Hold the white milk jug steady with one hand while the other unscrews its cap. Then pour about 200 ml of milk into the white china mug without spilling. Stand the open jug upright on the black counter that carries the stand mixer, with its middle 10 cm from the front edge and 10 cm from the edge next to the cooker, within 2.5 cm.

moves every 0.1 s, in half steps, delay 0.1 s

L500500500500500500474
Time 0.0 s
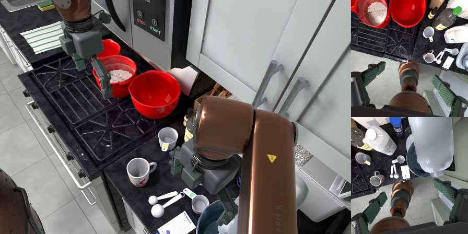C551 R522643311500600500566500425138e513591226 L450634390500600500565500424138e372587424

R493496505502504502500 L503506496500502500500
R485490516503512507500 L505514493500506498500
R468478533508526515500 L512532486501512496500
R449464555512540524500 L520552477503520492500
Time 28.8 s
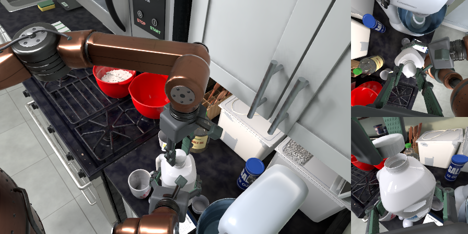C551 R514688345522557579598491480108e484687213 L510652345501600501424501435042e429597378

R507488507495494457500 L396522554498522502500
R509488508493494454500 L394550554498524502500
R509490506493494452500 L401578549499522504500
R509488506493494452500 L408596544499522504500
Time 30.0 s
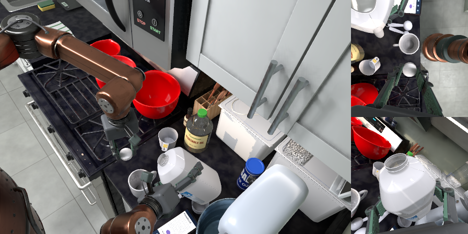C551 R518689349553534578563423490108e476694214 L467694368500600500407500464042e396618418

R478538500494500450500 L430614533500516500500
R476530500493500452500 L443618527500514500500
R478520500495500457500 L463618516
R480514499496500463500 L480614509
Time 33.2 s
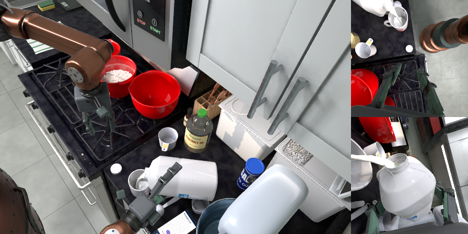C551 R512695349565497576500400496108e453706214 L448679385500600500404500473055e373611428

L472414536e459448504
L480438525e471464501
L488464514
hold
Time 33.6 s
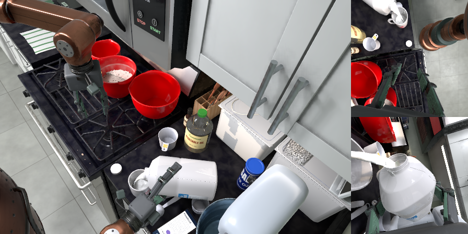C551 R512695349565497576499400497108e453706214 L443665391500600500404500473055e365602429

R498494500501500496500
R498492500e507496497
hold
hold
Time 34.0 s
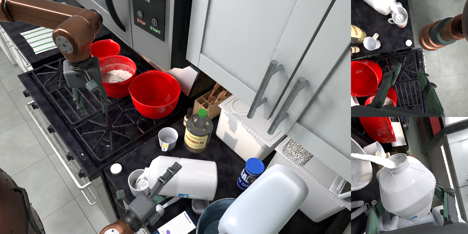C551 R512695349565496576499400497108e453706213 L443664392500600500404500473055e365601429

hold
hold
hold
hold
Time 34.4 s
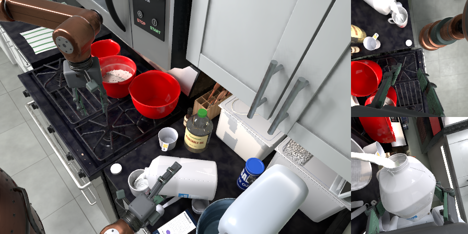C551 R512695349565496576498400497108e454706213 L443664392500600500404500473055e365601429

hold
R498494500499500496500
hold
hold
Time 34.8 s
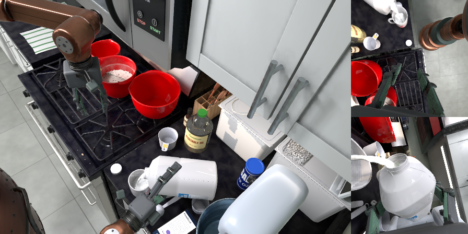C551 R512695349565496576498400497108e454706213 L443664392500600500404500473055e365601429

hold
R498494498501500496500
hold
R500496498500500500500
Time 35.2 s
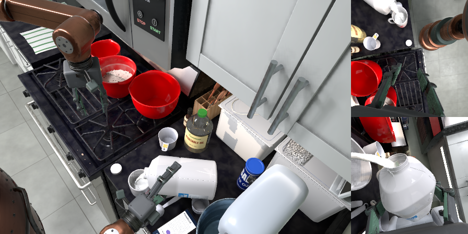C551 R512694349565496576497400497108e454706213 L443664392500600500404500473055e365601429

R500500500501500504500
R500502500502500512500
R502504500502500523500
R504502499503500533500
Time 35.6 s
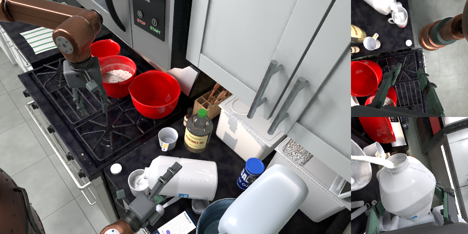C551 R512695349565499576504400496108e454706213 L443664392500600500404500473055e365601429

R504500499504500539500
R504496499504500537500
R506492499503500531500
R510486500505500531500
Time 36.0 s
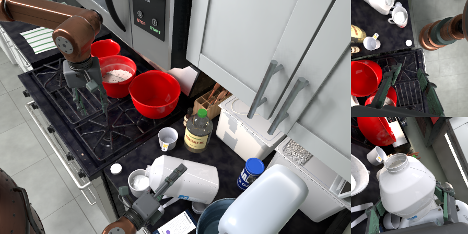C551 R513696349563511577524403494108e457705213 L443664392500600500404500473055e365601429

R514480498504500535500
R516468499506500541500
R517450497505502543500
R516426499505502543500
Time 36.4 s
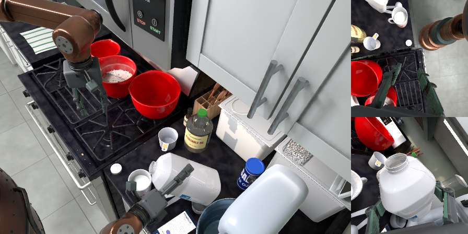C551 R516692349559526577549413492108e468699214 L443664392500600500404500473055e365601429

R514410502505500543500e596442519
R501412518506498541500e591446537
R484428538506498541500e574460558
R464454563505498543500e549484587
